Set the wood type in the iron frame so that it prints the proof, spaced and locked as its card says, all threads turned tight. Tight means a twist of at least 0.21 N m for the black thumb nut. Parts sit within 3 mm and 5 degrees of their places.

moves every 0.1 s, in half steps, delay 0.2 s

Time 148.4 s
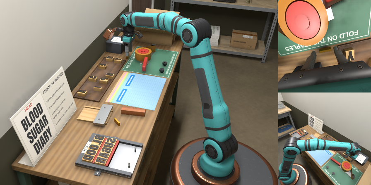C535 R485727691500600500472500404058

hold
hold
R501504498
R501512498
R501518498
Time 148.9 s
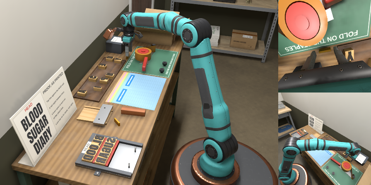C535 R485727690500600500472500404058

R503518499
R503512499
R503508499
R501504498
hold
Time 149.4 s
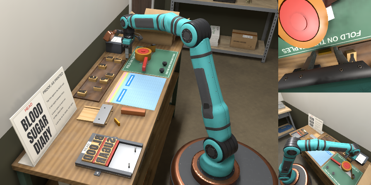C535 R485730690500600500472500404058

hold
R503498499500500500475
hold
hold
hold
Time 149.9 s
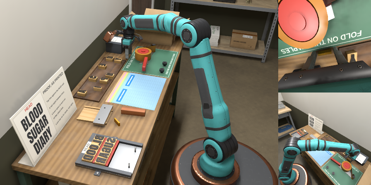C535 R485731690500600500472500404045

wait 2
R501488498
R501478498
R501466498
R503456495500498500500
R500438478500490500500
R495424453499478502500
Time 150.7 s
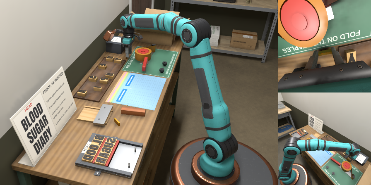C535 R485729690500600500472500404044

R490426410499456502500
R486440374499438502500
R485460346500428500500
R485474337500426500500
R487484333500428500500
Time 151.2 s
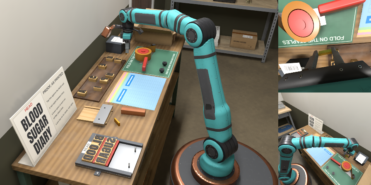C535 R483716678500600500493500400044

R491490334497434501500
R496492332497440501500
R503492333497446501500
R505494332498450499500
R507494333498454499500
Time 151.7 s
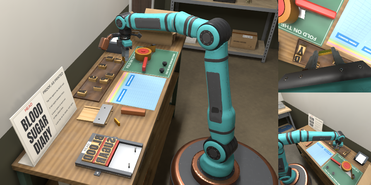C535 R481713644500600501543501410044

R510496332498456499500
R512496333497460501500
R514496332497462501500
R516498333497464501500
R516498333497466501500
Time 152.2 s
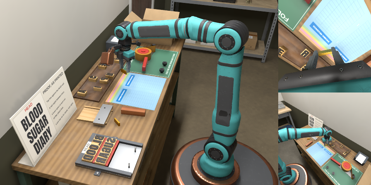C535 R482712609500600501571500430044

R516498333499468502500
R516498333499470502500
R517498331498470499500
R517500331498472499500
R514500332498474499500
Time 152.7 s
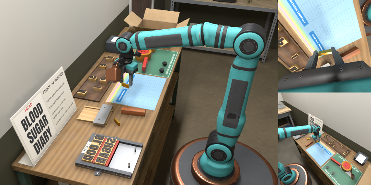C535 R485712574500600501587501450044

R513502334497478501500
R512500333497480501500
R512502333497482501500
R510504332498486499500
R507506333
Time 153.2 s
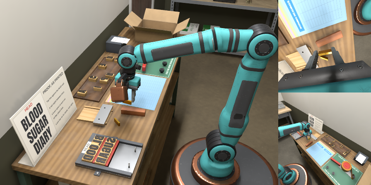C535 R488712539500600501594501467044

R506508335
R504514343496498500500
R504520356
R503528385
R502530418
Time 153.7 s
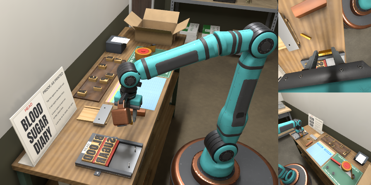C535 R490714504500600501596500473044

R501526454
R501518480
hold
R501502498
hold
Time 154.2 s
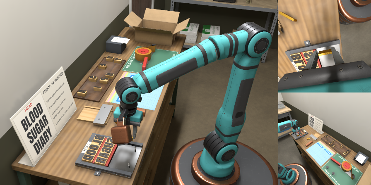C535 R491720487500600500597500474044

hold
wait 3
R501498503
hold
hold
R501498503
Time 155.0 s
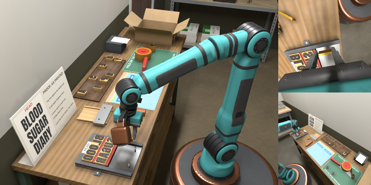C535 R490721487500600500596500474044

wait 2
R502502501
R502510501
R502522501
R502532501
R504534502
R502530501
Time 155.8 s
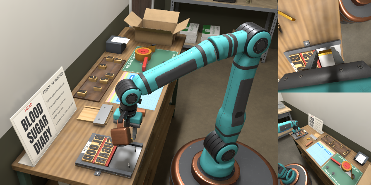C535 R490722487500600500596500474044

R503520504
R502512505
hold
R503500504
hold
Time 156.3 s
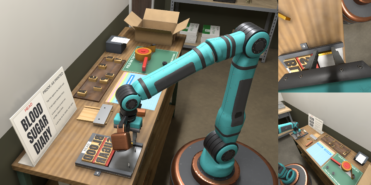C535 R490729488500600500596500474044

hold
R504500502502500501510
R504500502502500501504
hold
hold
R502494501
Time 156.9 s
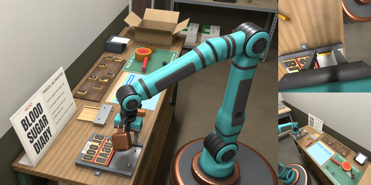C535 R491729488500600500597500474051

R502490501
R502480501
R502470501
R499458515
R494452542
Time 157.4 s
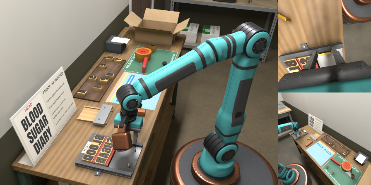C535 R491728488500600500597500474048

R487454583500500500503
R480462622
R475474649
R473482662
R471488665
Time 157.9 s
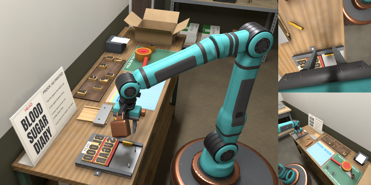C535 R489719499500600500597500474051

R471490665
R471492667
R472494668
R472496668
R472496668503498499500
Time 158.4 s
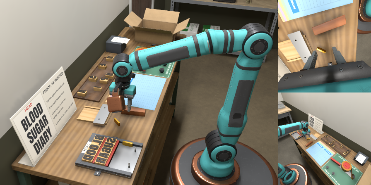C535 R482717533500600499597500474051

R471498667
R471498667
R471498667
R473498666
R473500666
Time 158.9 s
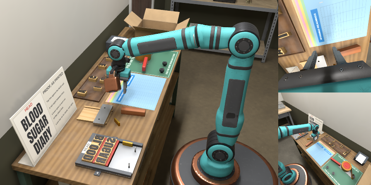C535 R476716568500600499597500475051

R473500666
R471500667
R471500667
R471502665
R471502665
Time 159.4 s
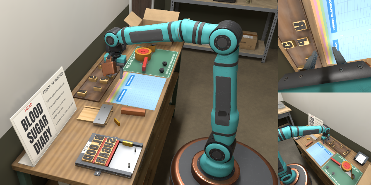C535 R469716603500600499597500475051

R471502665
R471502665502498501500
R471504665
R471508665
R471512661
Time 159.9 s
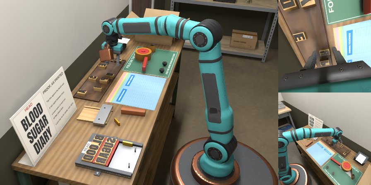C535 R462717641500600499597500475051

R473518653
R477524628
R484530597
R490530560
R496520529
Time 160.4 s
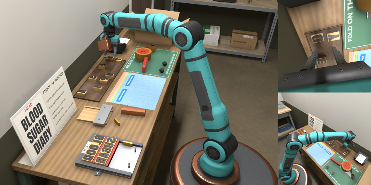C535 R456720673500600499597500476051

R499510511
R500504500
hold
R501500498
hold
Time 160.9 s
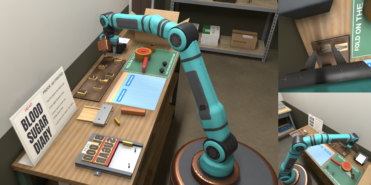C535 R455724679500600500597500476051

hold
hold
hold
R502496496
hold
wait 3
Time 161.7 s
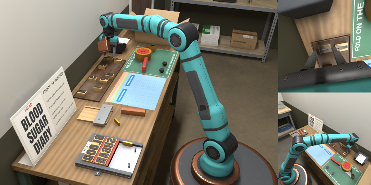C535 R455725679500600500597500476051

R502504496
R502510496
R502518496
R501520498
R503518499
R503512499
R503506499
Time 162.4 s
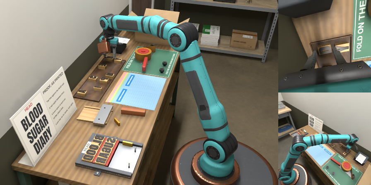C535 R455728678500600500597500476051

hold
hold
R501496498500502500482
hold
hold
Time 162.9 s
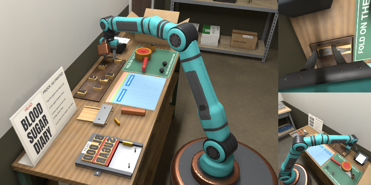C535 R455730679500600500597500476051

hold
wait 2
R503488499
R503478499
R503460499
R503446495
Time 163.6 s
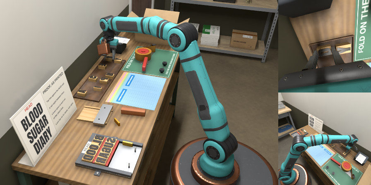C535 R454729679500600500597500475044

R505434473500510500500
R511432443500524500500
R517440401500544500500
R525454369500558500500
R527470347500568500500
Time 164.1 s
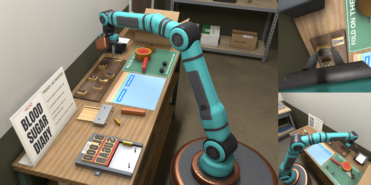C535 R455718673500600500594500467044

R528480341500572500500
R529486339500572500500
R529490339499572502500
R529492339499572502500
R529492339499572502500
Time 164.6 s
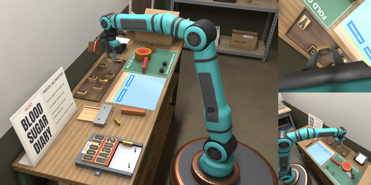C535 R461713642500600501567500426044

R529492339500572500500
R529494339500572500500
R529494339499574502500
R529496339499574502500
R529496339499574502500
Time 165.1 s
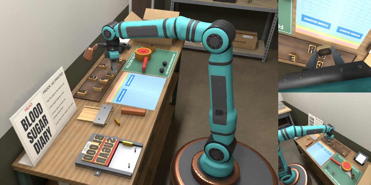C535 R467712608500600501519501402044

R527496338497572501500
R527496338497572501500
R529496339498572499500
R529498338500572500500
R529498339500572500500
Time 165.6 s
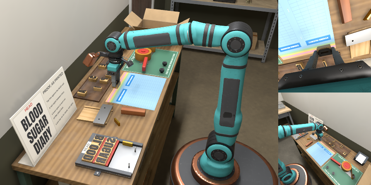C535 R472712574500600500466500406044

R527498338499574502500
R529498339497574501500
R527500338497574501500
R529502339498572499500
R527502338498572499500
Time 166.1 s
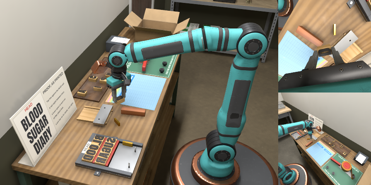C535 R478712540499600501422500437044

R527502338498572499500
R527504338498572499500
R528508341498572499500
R526514349498568499500
R523520363497562501500
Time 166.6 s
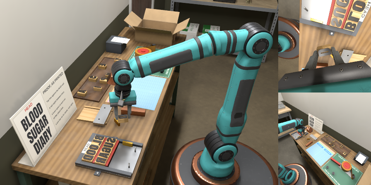C535 R484713506500600501401500486044

R518528395497548501500
R512530425497534501500
R508526459498518499500
R503516481
hold
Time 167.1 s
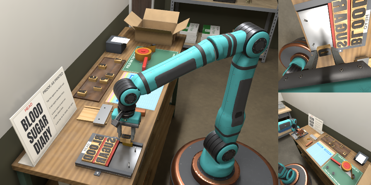C535 R489719482499600501403499525044

R500502500
hold
hold
hold
hold
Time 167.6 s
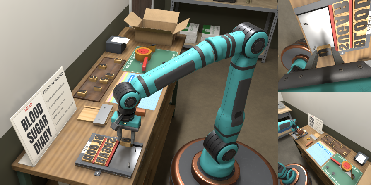C535 R489721480500600500404500526044

hold
hold
R502498505
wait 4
R502502501
R499508502
R499520502
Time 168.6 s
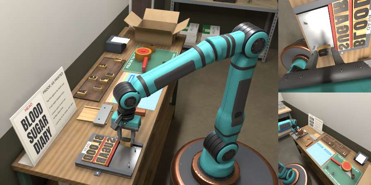C535 R489721481500600500404500526044

R502530501
R502534501
R502530501
R503520504
R504512506
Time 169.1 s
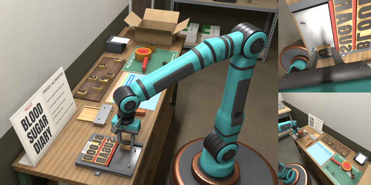C535 R488726481500600500403500526044

R504504506
hold
R501500503
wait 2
R501500503500500500510
R503500504500500500504
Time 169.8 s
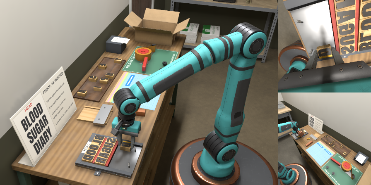C535 R489729482500600500404500526044

hold
hold
R503494499
R503490499
R503480499
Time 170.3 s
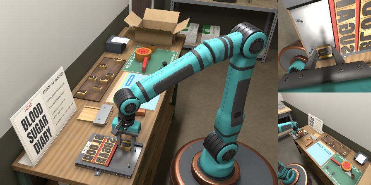C535 R489729482500600500404500526048

R502468501
R495456513
R488448537
R475450570500500500507
R460460608500498500500
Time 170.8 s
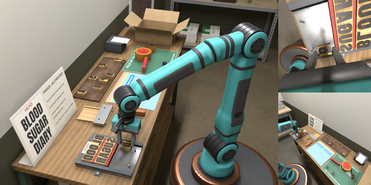C535 R489725482500600500404500526048

R449474634
R444482649500496500500
R442488652
R444492653
R442494652502498501500
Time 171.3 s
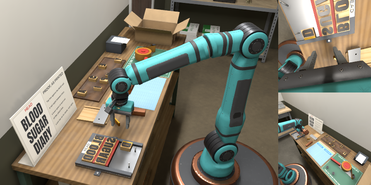C535 R479717507500600499403500525055

R443498655
R443498655502496501500
R443500655
R441500654
R442502652504498502500
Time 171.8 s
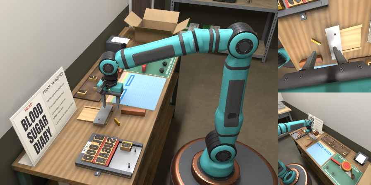C535 R468716535500600499403501523055

R442504652
R442506652504496502500
R444512649
R447518639
R457526615503498499500
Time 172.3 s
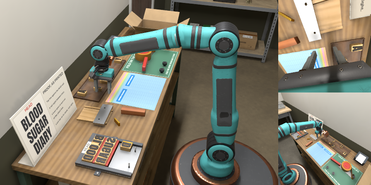C535 R455717567500600499402500521055

R470534584
R482532552
R493524523
R498512508
hold
